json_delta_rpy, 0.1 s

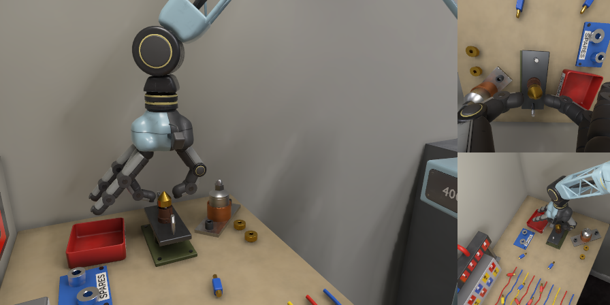R 633 -282 95, 3 1 -100, 99 16 3, 33, tips 0 -29 158, 30 124 158, 0 27 160, -30 124 157. Camera 666 325 368, -25 -92 -29, -96 26 0

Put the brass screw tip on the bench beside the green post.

{"arm": {"position": {"x": 0.2, "y": 0.8, "z": 1.2}, "rotation": {"roll": -0.1, "pitch": -0.5, "yaw": -0.1}}}
